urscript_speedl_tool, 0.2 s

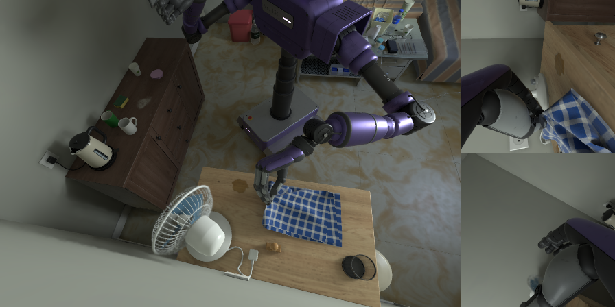R -246 449 987, 39 -17 -90, -91 5 -41, 168, tips 26 -18 216, 37 182 218, 7 183 219, -22 184 213, -49 181 180. L 68 902 259, -15 61 -78, 99 9 -12, 0, tips 24 -78 216, 29 -101 222, 6 -86 218, -22 -88 213, -48 -92 191. Camera 992, -9 88 47, 99 11 0

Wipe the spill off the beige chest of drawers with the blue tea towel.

speedl(in_tool([0.000, 0.000, 0.000, 0.00, 0.00, 0.00]), a=5) # right
rq_move(0) # right
set_thumb([0.000, 0.000, 0.000]) # right
set_index([0.000, 0.000, 0.000]) # right
set_middle([0.000, 0.000, 0.000]) # right
set_ring([0.000, 0.000, 0.000]) # right
set_little([0.000, 0.000, 0.000]) # right
speedl(in_tool([-0.011, -0.077, -0.055, 0.00, 0.00, 0.00]), a=5) # left
rq_move(255) # left
set_thumb([0.000, 0.000, 0.000]) # left
set_index([0.000, 0.000, 0.000]) # left
set_middle([0.000, 0.000, 0.000]) # left
set_ring([0.000, 0.000, 0.000]) # left
set_little([0.000, 0.000, 0.000]) # left
